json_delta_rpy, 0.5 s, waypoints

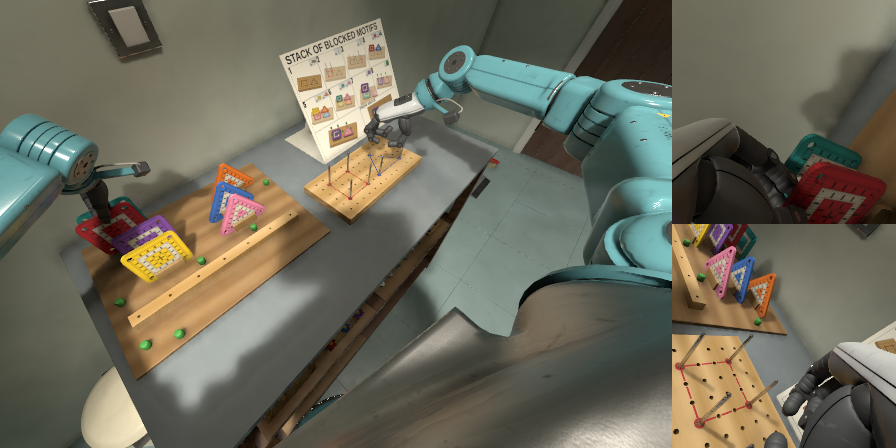R 556 -452 121, 8 9 -99, 71 69 12, 9, tips 18 30 107, 18 64 107, 7 43 74. L 681 162 125, -4 25 -97, -98 -18 0, 0, tips 15 -39 124, 23 -54 125, 6 -53 125. Base. Head -33 52. Camera 151 -41 524, 51 -34 -79, -55 -83 0

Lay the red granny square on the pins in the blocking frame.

{"right": {"position": {"x": 0.0, "y": -0.1, "z": 0.0}, "thumb": {"thumb_x": -0.1, "thumb_y": -0.1, "thumb_z": 0.0}, "index": {"index_x": 0.0, "index_y": -0.1, "index_z": -0.1}, "middle": {"middle_x": 0.0, "middle_y": 0.3, "middle_z": -0.4}}, "left": {"position": {"x": -10.4, "y": -4.4, "z": 118.3}, "rotation": {"roll": -3.8, "pitch": 3.1, "yaw": 4.1}, "thumb": {"thumb_x": 2.2, "thumb_y": -17.2, "thumb_z": -6.7}, "index": {"index_x": -1.6, "index_y": 7.4, "index_z": -2.7}, "middle": {"middle_x": -0.5, "middle_y": 8.2, "middle_z": -4.0}}, "base": {"forward": -0.1, "left": 0.0, "turn_left": 0.0}}
